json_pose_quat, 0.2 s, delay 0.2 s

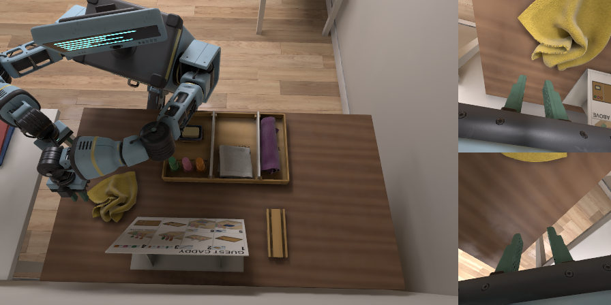R 472 -135 153, -1 -1 -100, 96 -28 -1, 40. L 622 12 158, 26 9 -96, -33 94 0, 28. Base. Camera 682 579 1157, -37 -12 -92, -34 94 1
{"right": {"position": [0.472, -0.135, 0.153], "rotation": [0.000, 0.800, 0.600, -0.006], "gripper": 0.040}, "left": {"position": [0.622, 0.012, 0.158], "rotation": [0.136, -0.167, 0.976, 0.022], "gripper": 0.028}, "base": [0.000, 0.000, 0.000]}

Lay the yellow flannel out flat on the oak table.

{"left": {"position": [0.623, 0.013, 0.152]}}
